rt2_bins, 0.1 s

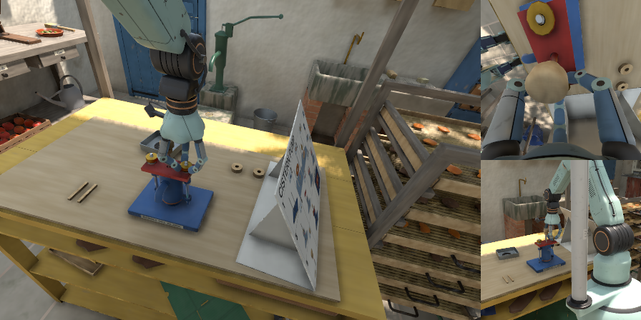R 468 -26 180, -1 0 -100, 72 -70 -1, 22, tips 0 -17 144, 18 5 145, -20 8 145. Base. Camera 85 -206 547, 77 10 -63, 21 -97 11

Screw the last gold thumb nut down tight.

0 128 128 129 128 128 135 212 128 124 129 132 129 129 124 132 130 128 128 128
